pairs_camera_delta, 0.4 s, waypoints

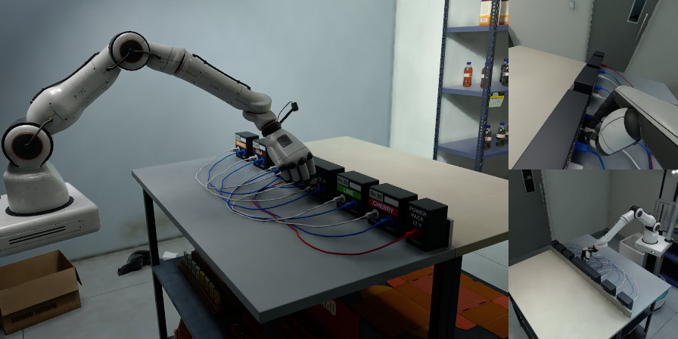R 172 46 1398, 37 82 43, 37 29 -88, 0, tips 20 53 176, 23 81 178, 10 64 90, -14 61 80, -31 60 73. Base. Camera 492, -4 -96 -28

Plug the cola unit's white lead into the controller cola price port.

position x=+6 y=+0 z=+6 rotation rx=-0.2 ry=+0.0 rz=-0.4 thumb thumb_x=+4 thumb_y=+16 thumb_z=-6 index index_x=+3 index_y=-17 index_z=-7 middle middle_x=+0 middle_y=+0 middle_z=-1 ring ring_x=-1 ring_y=+1 ring_z=-1 little little_x=+1 little_y=+0 little_z=-1 | base forward=+0 left=+0 turn_left=+0.0
